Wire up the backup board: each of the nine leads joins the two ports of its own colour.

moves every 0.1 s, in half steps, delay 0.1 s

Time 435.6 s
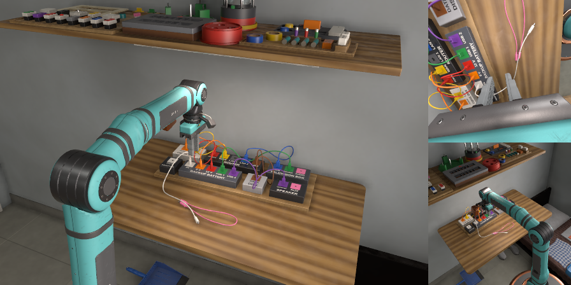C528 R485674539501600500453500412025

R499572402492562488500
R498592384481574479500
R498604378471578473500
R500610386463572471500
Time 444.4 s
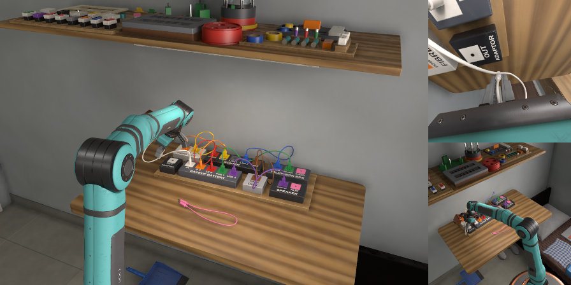C528 R446697577456588516465500406010

R514490512480500443500
R525488515474500429500
R543490523478500437500
R557496526484500453500
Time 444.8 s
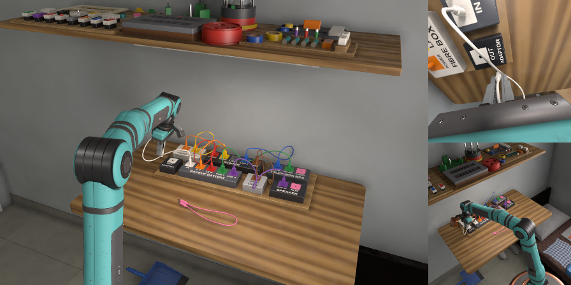C528 R449696580489599504466500406009

R559510522491500474500
R549522516
R530520507
hold
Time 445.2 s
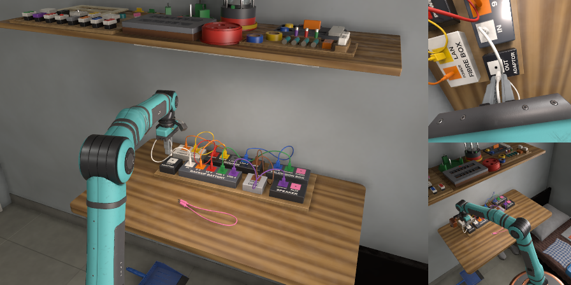C528 R457699583500600500466500406009

hold
R500498498
hold
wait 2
R500508498500500500508
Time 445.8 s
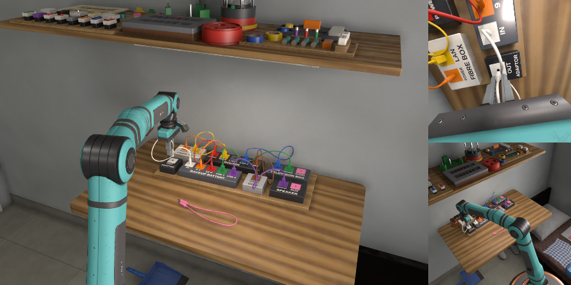C528 R458699584500600500466500406009

R500518500
R500522500
R500518500
R498512500
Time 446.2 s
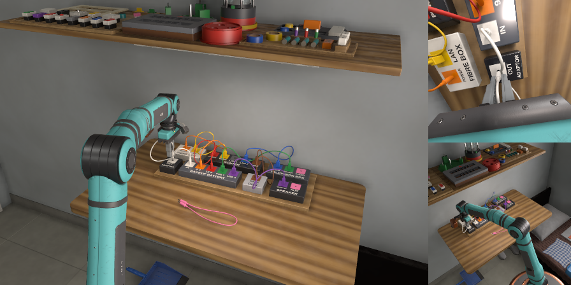C528 R458702584500600500466500406010

R498508500502500500508
R498506500
hold
hold
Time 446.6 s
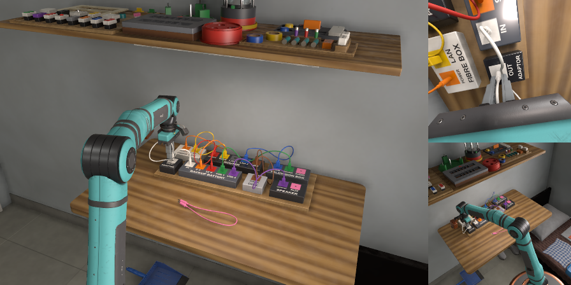C528 R458703584501600500466500406010

R498512498500500502490
R498522498
R498530498502500504500
R498532498
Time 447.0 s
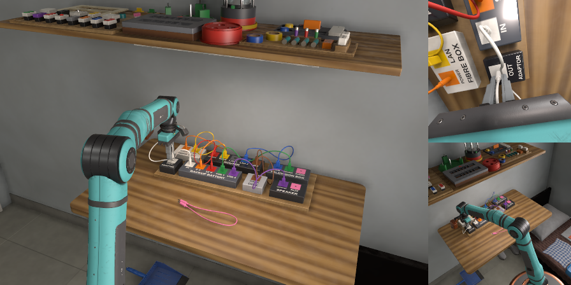C528 R458705584501600500466500406009

R498528498
R498526498
R500512498498500502500
R500498498498500500500
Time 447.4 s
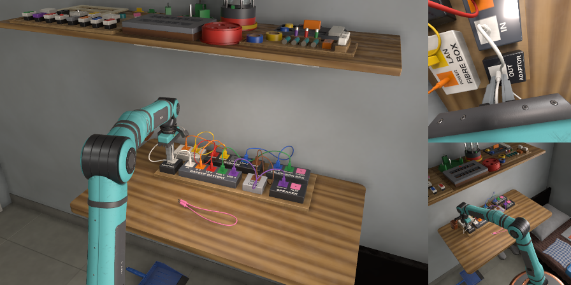C528 R458705584500600501466501406009

R500494498
hold
hold
hold
R500494498502500500510
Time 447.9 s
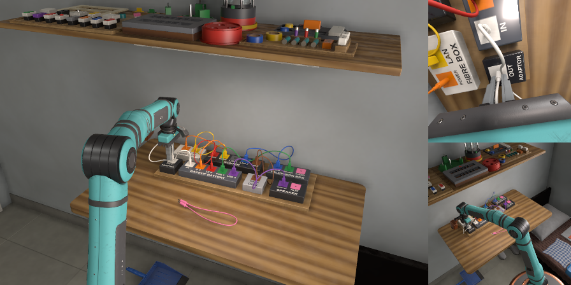C528 R458705584500600500466500406009

R500494498502500500509
hold
hold
R504486496
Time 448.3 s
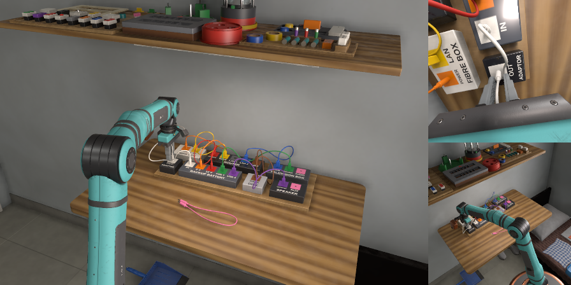C528 R457705584500600500466500406018

R510464494
R518430491
R522396489
R524368489
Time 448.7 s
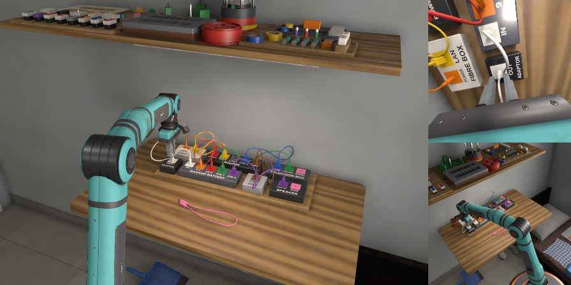C528 R459699584500600500466500406018

R522352489
R524350485500508500524
R525360477500520500500
R529384463498540500500
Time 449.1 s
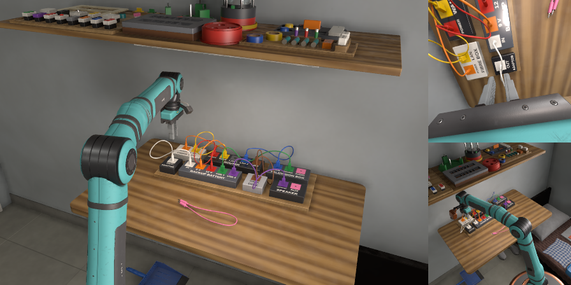C528 R463676582500600501464501407031

R530416451498560500500
R532450443500578500500
R530474439500588500500
R532486435500594500500
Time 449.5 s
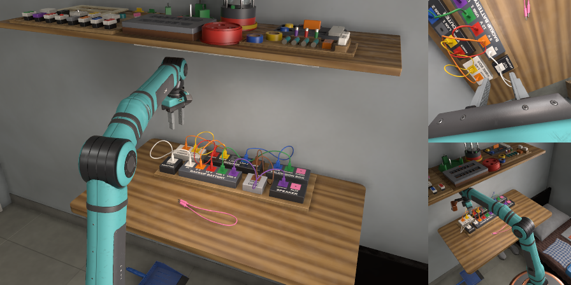C528 R468662573500600500430500429042

R532492433500598500500
R532496431500602500500
R532498429500604500500
R531498427500606500500
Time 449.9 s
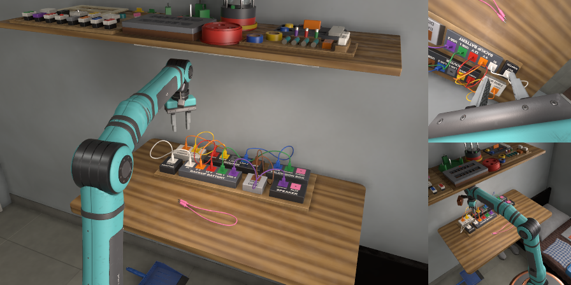C528 R473662563500600500402500478042

R531498427500606500500
R533496427500606498500
R534496429500606498500
R534498429500606500500
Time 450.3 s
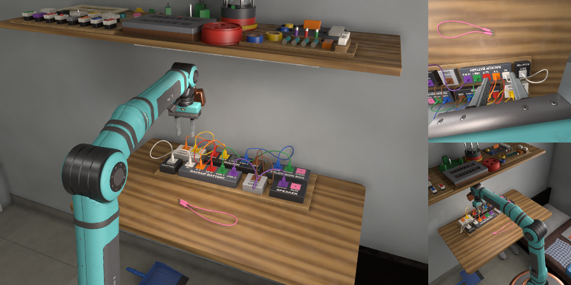C528 R478662552500600500405500531042

R532500429500606500500
R531504427500606500500
R531512427498606500500
R532522429498604500500
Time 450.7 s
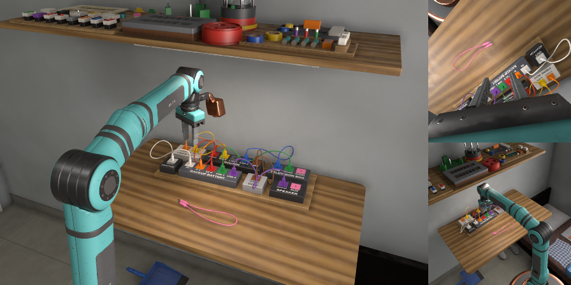C528 R484662539500600501446499584042

R532534429498604502500
R532554431498602502500
R532580431500602504500
R528606437500594504500
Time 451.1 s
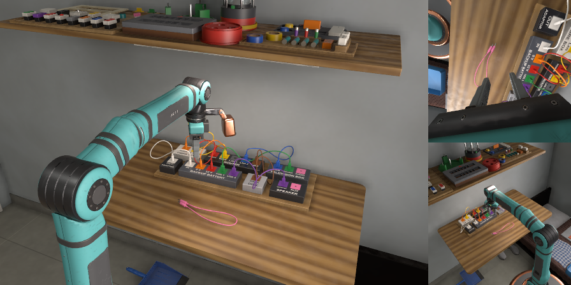C528 R489671528498600500502500600042

R524628445500582506500
R520640453500570506500
R517648459502560506500
R513646468502546504500
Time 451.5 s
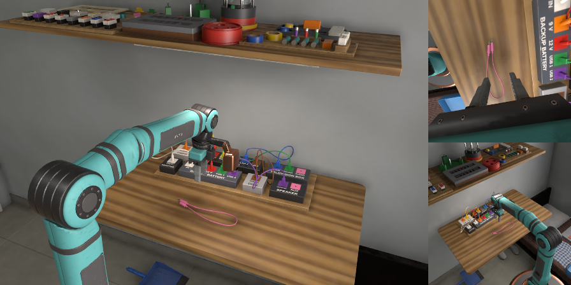C528 R493693520495600502545500589042

R503636480502530502500
R500614492
R498588498
R490558500
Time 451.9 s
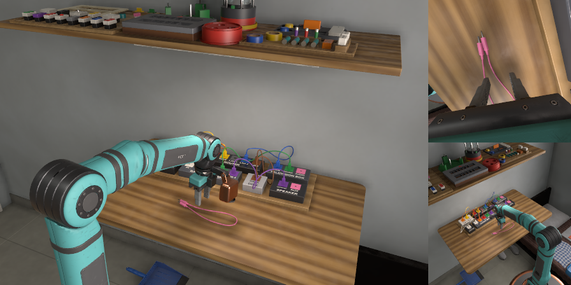C528 R494714518494600504557500583042

R478528503
R464510503
R456500504
R454498500
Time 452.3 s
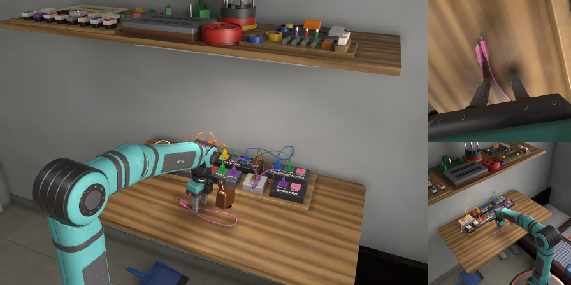C528 R490718519494600504556500583042

R458496493
R468484491500500500483
R480464497
R486450508
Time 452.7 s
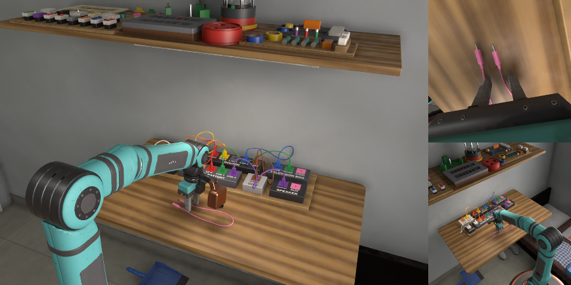C528 R483716518495600504556500583025

R483448521
R481462523
R487476516
hold
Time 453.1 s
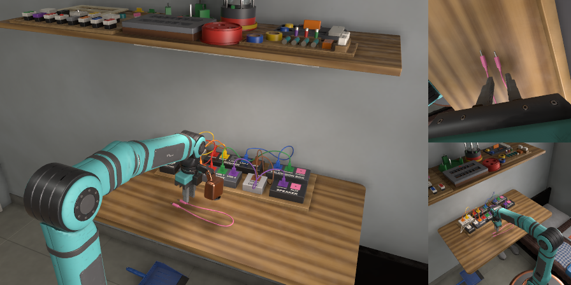C528 R481710521495600504556500583025

hold
hold
hold
R488514506502496504500
R478532515504494506500
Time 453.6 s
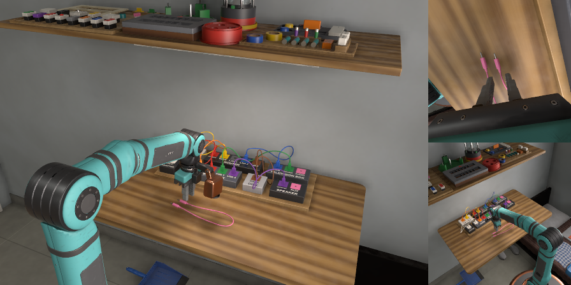C528 R481709522494600504556500583025

R476546515504492506500
R484548511
R490536502
R496520500
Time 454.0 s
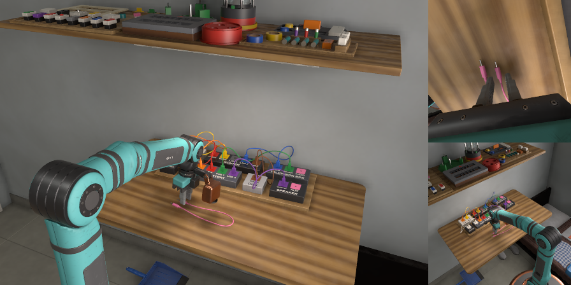C528 R478716524492599505553500585025

hold
hold
hold
R500498498500500500474
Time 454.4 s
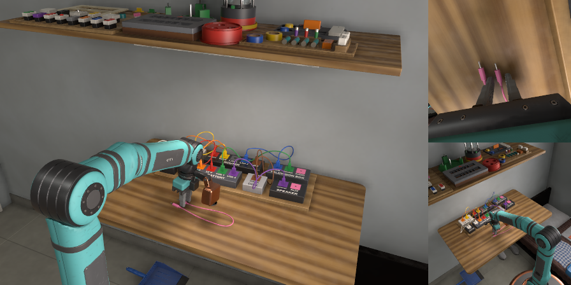C528 R477718524492599506553500585025

hold
hold
hold
R500488500
R500472498
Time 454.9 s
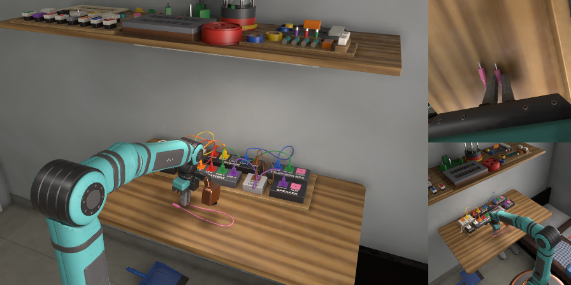C528 R477718524491599505553500585009

R500456498
R500450498
R500460498
R500476500
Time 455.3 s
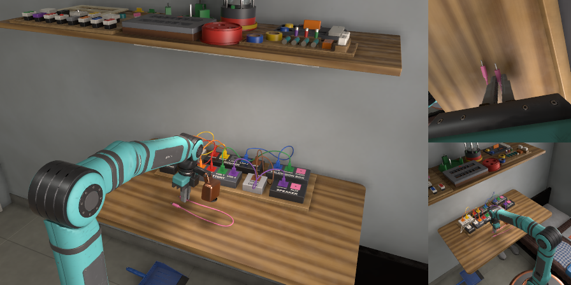C528 R477713524492599506553500585009

hold
hold
hold
hold
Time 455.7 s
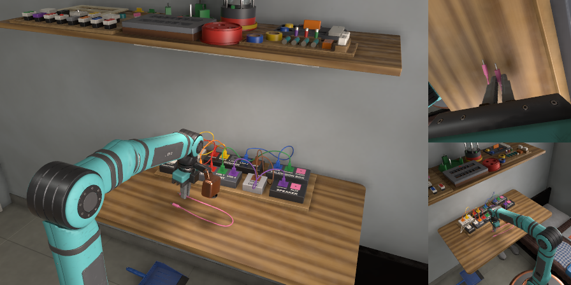C528 R478710524491599505553500585009

R522480493500500500508
R546462490498498498500
R582436485498498494500
R607424480496496492500
R629422478496496490500
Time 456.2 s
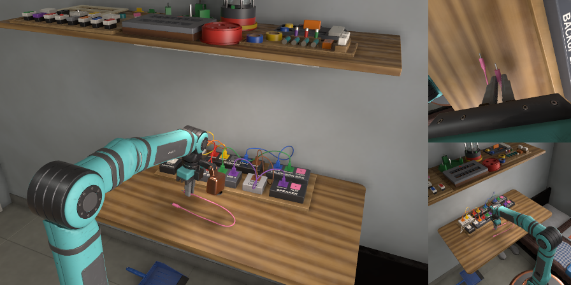C528 R486704523493600505552500585010

R641432475494494490500
R649452475494494488500
R655472475494494488500
R659488472494494488500
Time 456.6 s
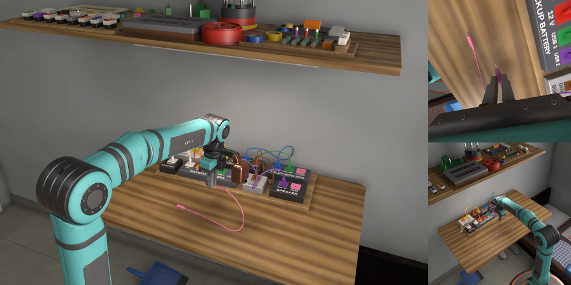C528 R509694519498600501550500587010

R659494472494494488500
R659498472494494488500
R659498472494494488500
R661500472496494488500
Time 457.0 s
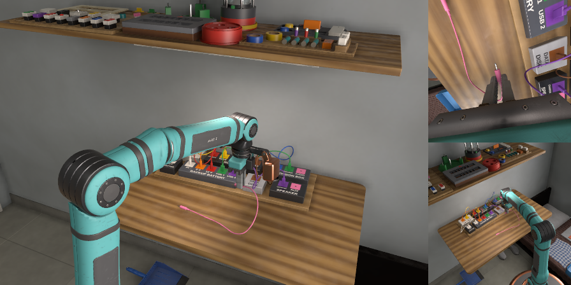C528 R535693515503600498547500588010

R661500474496492486500
R660500486496492488500
R656498503496492488500
R647498535496494492500
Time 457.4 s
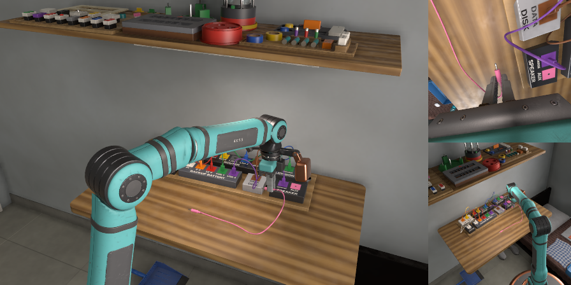C528 R561693511510599496543500590010

R638500565498494494500
R627500592500494496500
R622500602500494498500
R620500606500494496500
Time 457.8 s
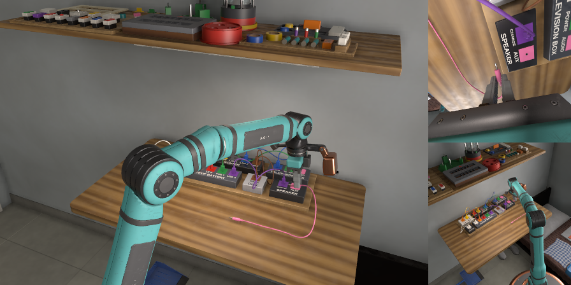C528 R584693522512599494540500592010

R618502604498494494500
R605508594498494488500
R587510579496494486500
R560510556495496484500
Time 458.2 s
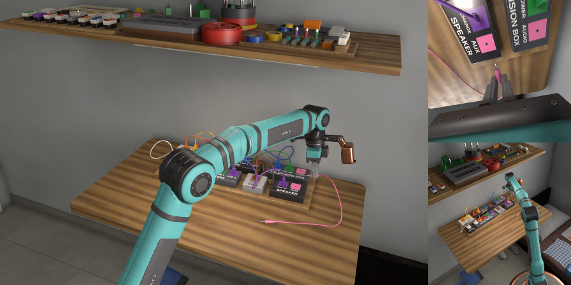C528 R604694538516599493537500593010

R537508539496498486500
R529516535495498480500
R525526539493498474500
R507544540489498470500
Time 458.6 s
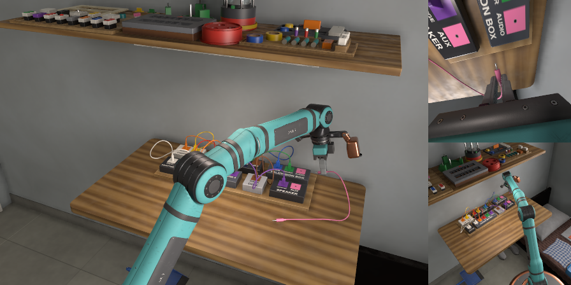C528 R611696544523597491535500594010

R485556537489498468500
R467548527491500474500
R463532517493500480500
R466508511
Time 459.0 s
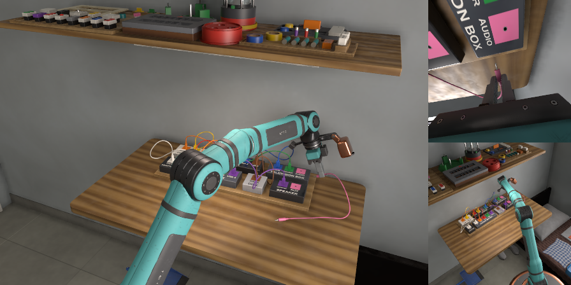C528 R610705551540590485535500594010

R470492509
R474482507
R474480509500500502508
R472480509
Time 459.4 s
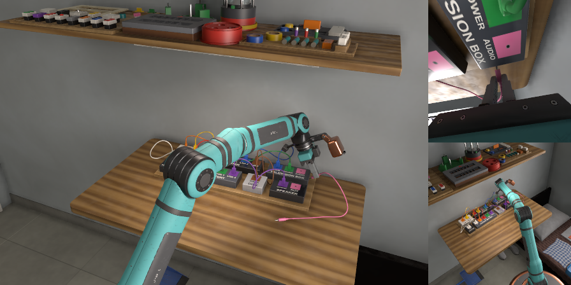C528 R606705552543589484535500594010

R472482509
R484482505
R498482498
R506470496
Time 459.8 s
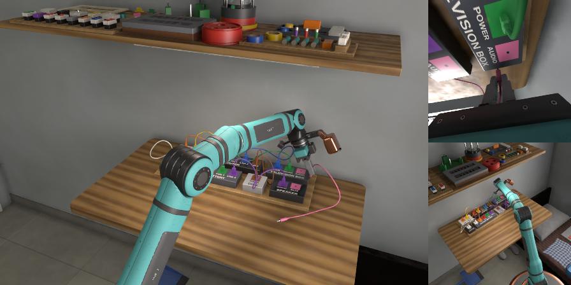C528 R602702554543589484535500594010

R506460496
R502464498
R500476498
hold
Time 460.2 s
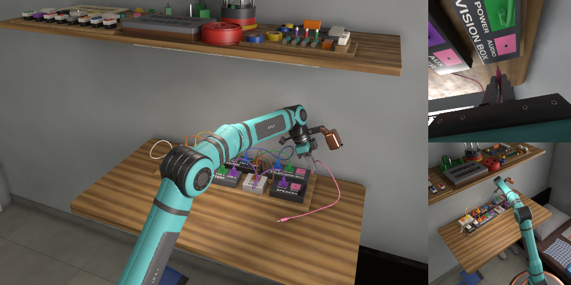C528 R603697554542589484535500594010

hold
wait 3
R496496500
hold
hold
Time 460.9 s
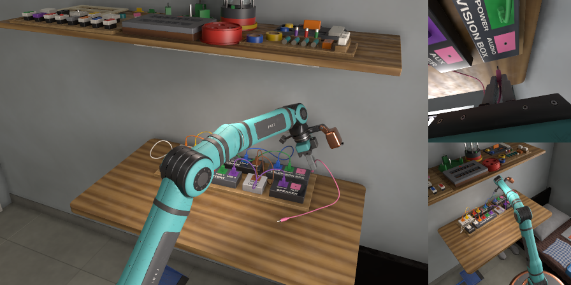C528 R603696553542589484535500594010

R486488512500500494490
R475480527498500488500
R460478545496500486500
R454484554
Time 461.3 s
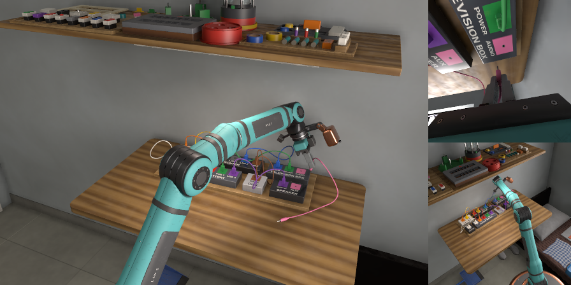C528 R601695556545588484535500594009

R460500547498500494500
R471514535
R483514519
hold
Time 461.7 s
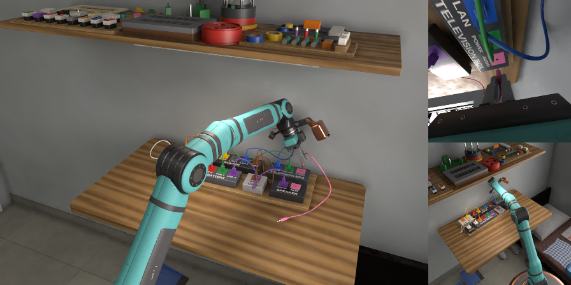C528 R595696564549586482535500594009

hold
R498498498
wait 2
R500508496
R500518496
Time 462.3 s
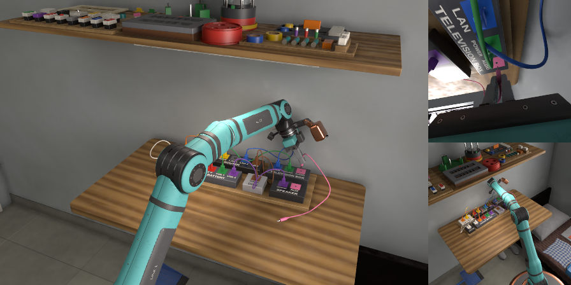C528 R595696564548586482535500594009

R500522496
R500520498
R500520498
R500526498
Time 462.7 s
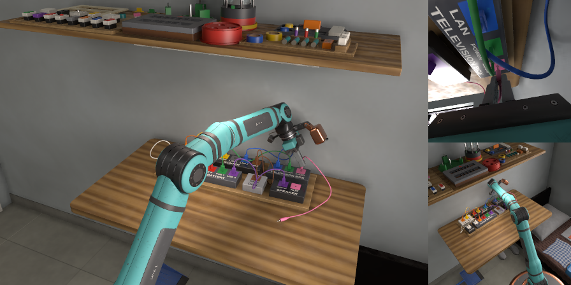C528 R595700564548586482535500594009

R502532498
R504536496500500502500
R504532496
R504522498
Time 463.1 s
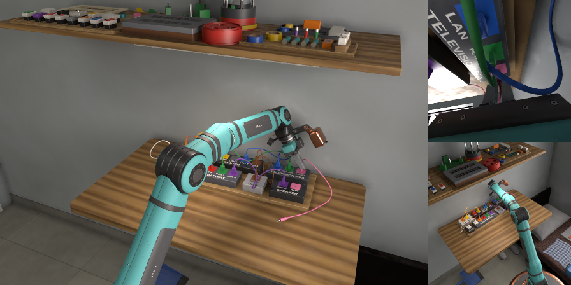C528 R595703564549585483535499594009

R502510498
R500498498498500502500
R498496498
hold
